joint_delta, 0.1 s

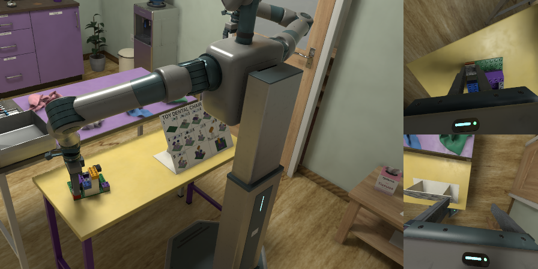R joints 106 76 -89 124 -78 101 -131, 444 -419 466, 0 0 -100, 0 -100 0, 128. L joints 63 77 -111 99 72 -45 107, 397 555 46, 0 0 -100, 97 -24 0, 31. Torso joints 823. Base. Camera -763 1055 1134, 57 -62 -54, -69 -72 9

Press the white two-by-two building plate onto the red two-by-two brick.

L499492490490500512502490 B500500500
